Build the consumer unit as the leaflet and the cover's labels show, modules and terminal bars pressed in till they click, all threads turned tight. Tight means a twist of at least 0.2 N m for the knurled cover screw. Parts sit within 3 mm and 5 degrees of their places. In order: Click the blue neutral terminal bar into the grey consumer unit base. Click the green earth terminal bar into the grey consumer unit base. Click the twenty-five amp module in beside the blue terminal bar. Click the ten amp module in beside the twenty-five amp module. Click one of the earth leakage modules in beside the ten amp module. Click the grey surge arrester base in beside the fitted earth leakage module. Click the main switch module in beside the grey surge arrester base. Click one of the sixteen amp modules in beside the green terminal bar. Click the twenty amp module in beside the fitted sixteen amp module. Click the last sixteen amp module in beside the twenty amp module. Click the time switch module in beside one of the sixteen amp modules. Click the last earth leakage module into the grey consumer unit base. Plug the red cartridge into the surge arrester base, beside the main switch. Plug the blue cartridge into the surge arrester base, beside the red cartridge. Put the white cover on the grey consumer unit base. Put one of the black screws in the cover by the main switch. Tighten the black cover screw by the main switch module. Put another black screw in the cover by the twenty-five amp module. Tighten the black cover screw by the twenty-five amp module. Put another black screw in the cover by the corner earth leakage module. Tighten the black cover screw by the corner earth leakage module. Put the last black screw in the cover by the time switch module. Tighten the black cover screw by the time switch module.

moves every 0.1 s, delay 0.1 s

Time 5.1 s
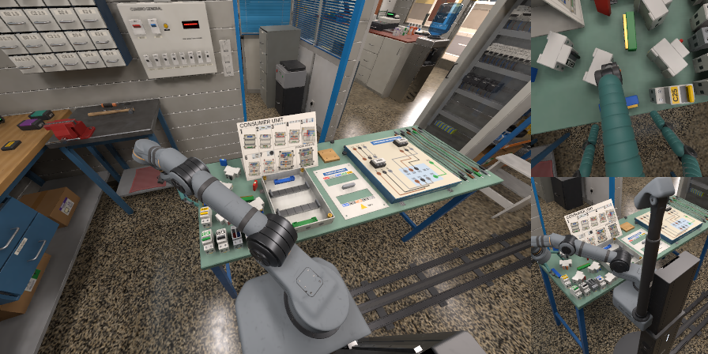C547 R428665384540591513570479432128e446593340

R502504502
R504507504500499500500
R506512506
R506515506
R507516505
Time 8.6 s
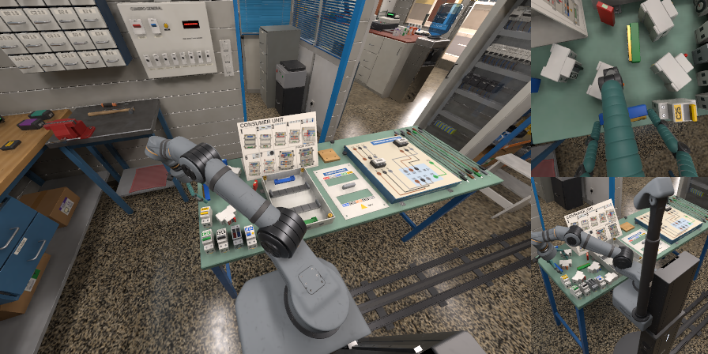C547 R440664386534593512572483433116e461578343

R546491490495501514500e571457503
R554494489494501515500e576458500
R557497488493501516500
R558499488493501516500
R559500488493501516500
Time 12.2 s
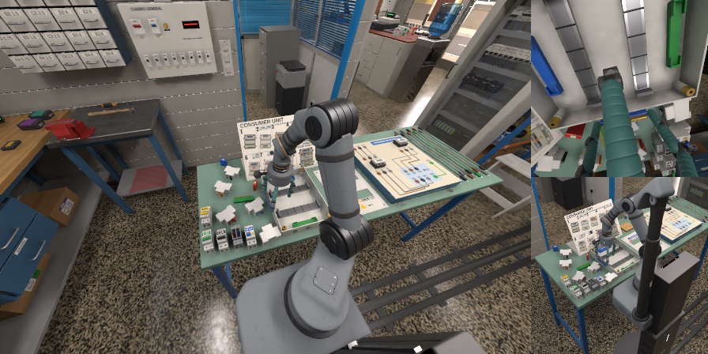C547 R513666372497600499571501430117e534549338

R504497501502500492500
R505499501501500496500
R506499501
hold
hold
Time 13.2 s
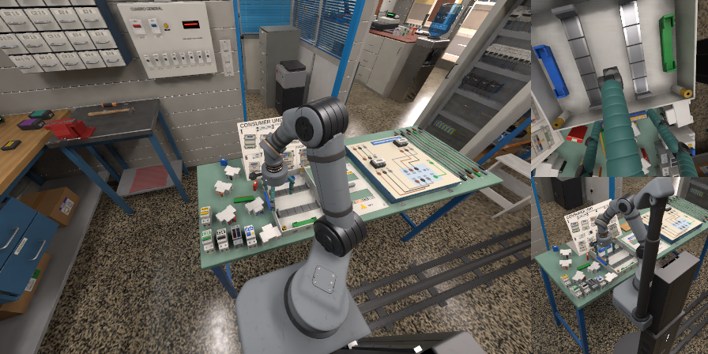C547 R515664373510599502571494430117e529548337

R498487499
R496486499
R495487499
R497490499
R498493499
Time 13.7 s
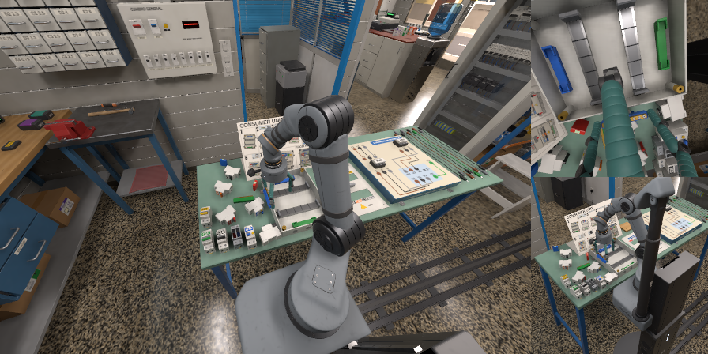C547 R513657372510599502571495430116e531545333

hold
R500499500
R500500500
hold
hold
R503502501500500502500
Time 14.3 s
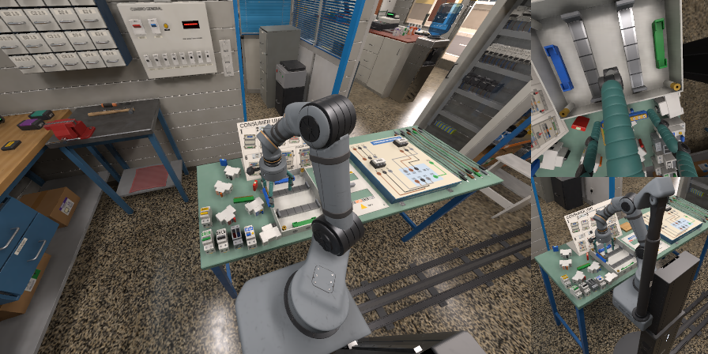C547 R513656372510599502571494430116e531545333

R507505502499501504500
R511507503499501505500
R512507503499500506500
R512507503499500506500
R512507504498500506508
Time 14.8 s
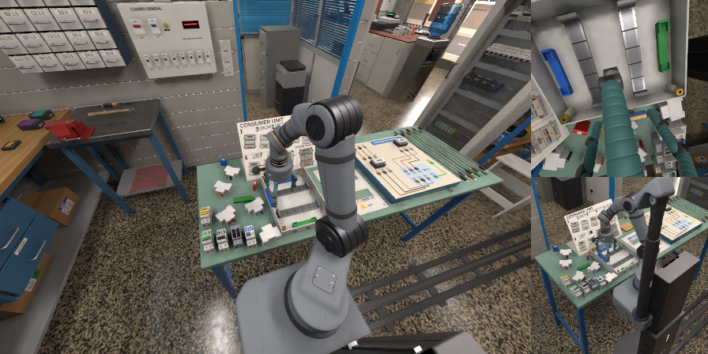C547 R517659373502600501571499430116e536546334

R511507503498500505500
R509506503499501504500
hold
R502501500500500501500
R500500500
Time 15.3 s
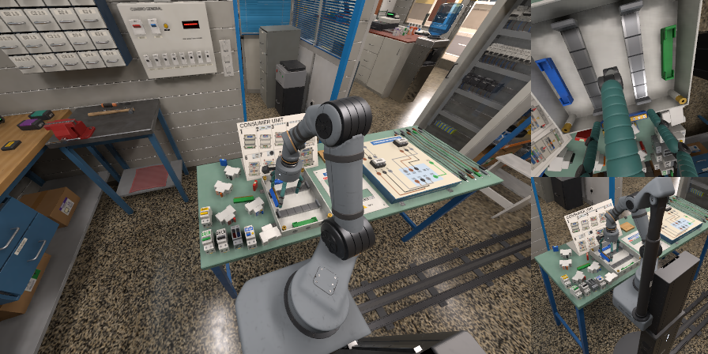C547 R522662375495600499570502429117e540547336

hold
hold
hold
R499503500
R499506500500500499500e499504502
R498510500
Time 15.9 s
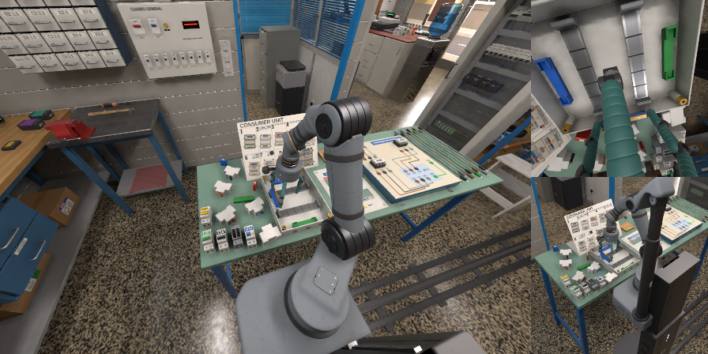C547 R522663375496600499571502429117e540548337

R498511500
R496510499
R495506498
R494501498
R494498498500500499500
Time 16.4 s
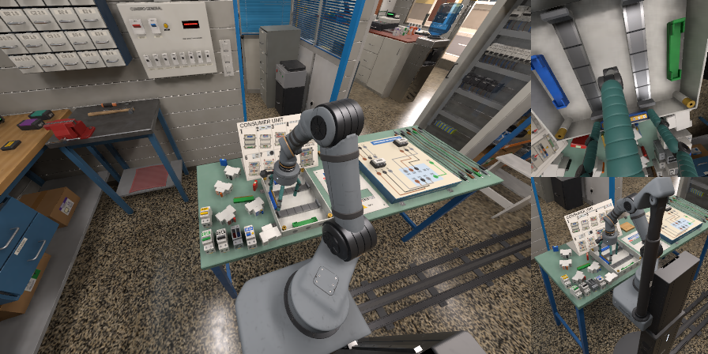C547 R520667374496600499571502429117e538550339

R493497497501500496500
R493496497501500494500
R493495498502499493500
R495495499502499492500
R496497500502500494500
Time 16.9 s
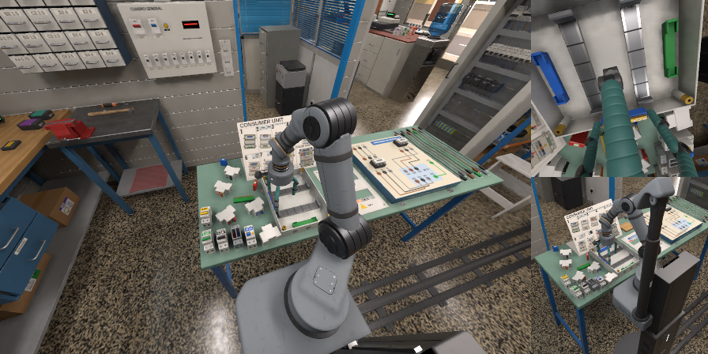C547 R518665374508600502571496430117e532548337

R496498500501500497500
hold
hold
R500500500
R502499500500500501490
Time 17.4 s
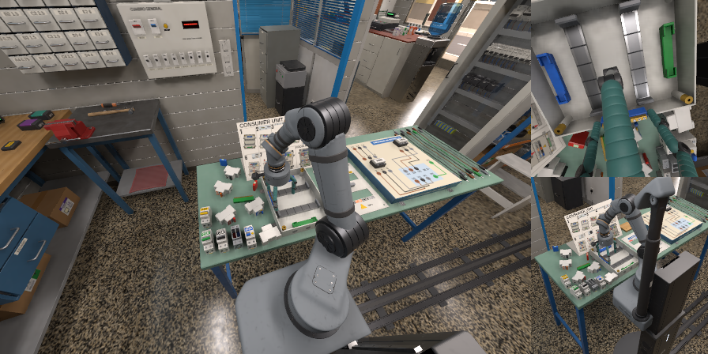C547 R518665374511599503571494430117e531548337

R503496500
R504493500
R504490502500502500500
R504488504500506500500
R504488508500511500500
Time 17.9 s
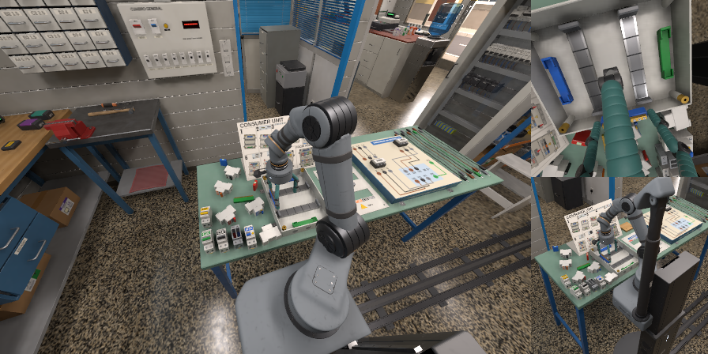C547 R520661374510599502568495427116e533547335

R504490511501515501500
R505494514501521502500
R506498517501527502500
R507501519502530502500
R507504520502532502500
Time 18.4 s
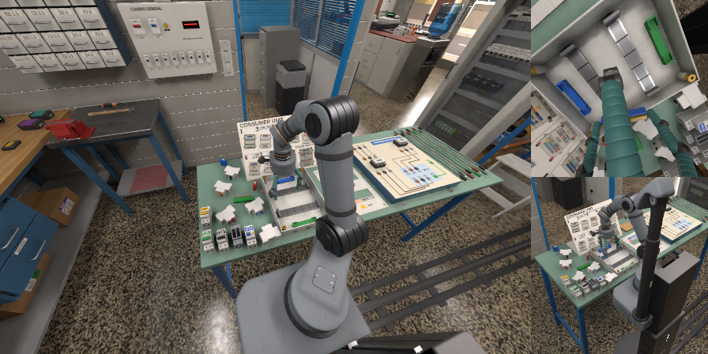C547 R523658382508600500532497405116e535548339

R507504520502533502500
R507504521502533502500
R507505521502533502500
R506505520501533502500
R506504519501532502500
